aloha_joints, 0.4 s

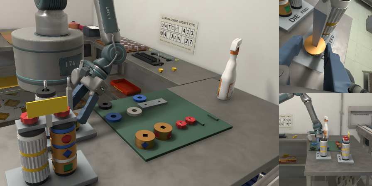R joints 17 56 102 -74 51 -34, 500 -340 66, -19 -72 -67, -98 19 6, 64. Torso joints 249. Camera 1083 -844 477, -48 78 -41, 83 55 7
[0.302, 0.984, 1.774, -1.292, 0.883, -0.587, 0.72, 0.249]

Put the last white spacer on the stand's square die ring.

[0.191, 0.925, 1.801, -1.177, 0.935, -0.607, 0.72, 0.249]
